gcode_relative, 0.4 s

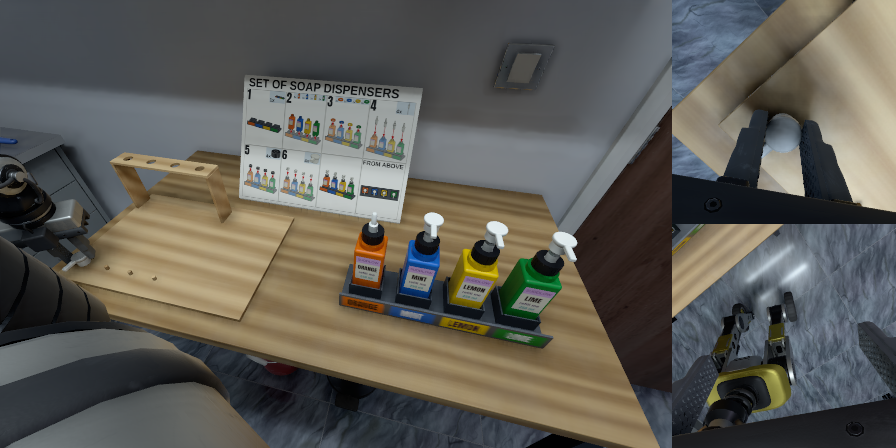R 310 -211 444, 0 0 -100, 0 -100 0, 110. L 111 695 36, 9 15 -98, 86 -51 0, 26. Base. Head 37 42. Camera 107 50 471, 59 45 -67, 60 -80 0

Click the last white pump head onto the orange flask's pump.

T2 G91 G1 X19.9 Y-32.4 Z44.4 A0.0 B0.0 C0.0 S15.3
